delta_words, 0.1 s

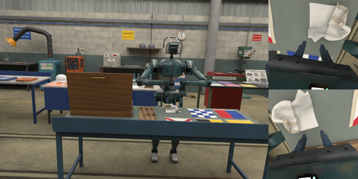R 375 557 2107, 8 100 0, -2 1 -100, 48. L 519 557 2115, -9 100 0, 9 1 100, 48. Base. Camera 663, 1 20 98, 100 -3 0

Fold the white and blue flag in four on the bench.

R right 5 down 4 away 1 ccw 1 L right 1 down 4 near 7 ccw 4 tipleft 1 B500500500
